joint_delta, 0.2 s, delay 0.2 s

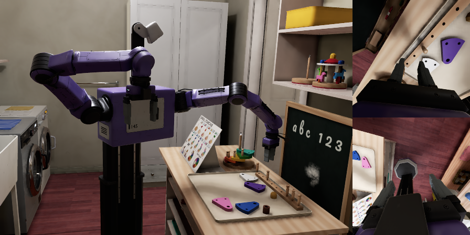R joints 151 47 61 114 -10 -114 95, 386 -175 1259, 0 0 -100, 0 -100 0, 94. L joints 109 29 -59 78 77 -66 110, 306 697 928, -3 0 -100, 8 -100 0, 36. Torso joints 831. Base. Camera 1366 -740 1505, -79 58 -21, 59 81 3

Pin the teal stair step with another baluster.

R501499500500502499501500 L484448543544527549490500 B500500500
